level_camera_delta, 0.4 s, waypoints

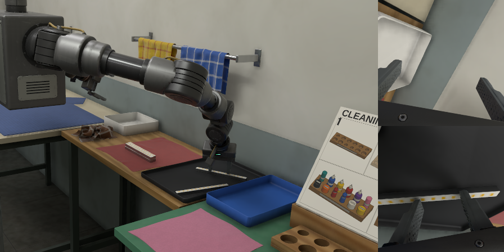R 139 567 1463, 9 87 49, -98 0 18, 54. L -358 401 2009, 62 50 61, 22 -85 47, 110. Base. Camera 598, 1 27 96, 100 -5 0

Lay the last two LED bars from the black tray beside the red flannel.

R486502483500483501499 L500500500 B500500500
